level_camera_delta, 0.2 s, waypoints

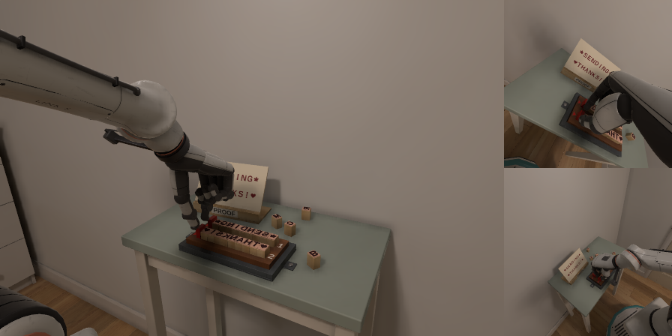R -125 342 652, 1 100 0, 50 -1 87, 4, tips 22 48 177, 23 86 178, 9 62 104, -14 58 92, -30 56 84. Base. Camera 1238, -1 33 94, 100 3 0

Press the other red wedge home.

R501480502500500500496t500507500i500496500m500500501r500500501l500499501 B500500500
